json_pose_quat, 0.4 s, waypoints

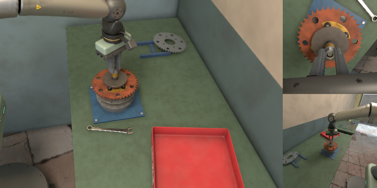R 577 20 171, 0 0 -100, -84 -55 0, 17. Camera 487 -669 777, 18 66 -73, 97 -22 4
{"arm": {"position": [0.577, 0.020, 0.171], "rotation": [0.001, 0.880, -0.475, 0.001], "gripper": 0.017}}

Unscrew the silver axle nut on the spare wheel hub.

{"arm": {"position": [0.576, 0.020, 0.171], "rotation": [0.000, 0.998, -0.058, 0.001], "gripper": 0.000}}
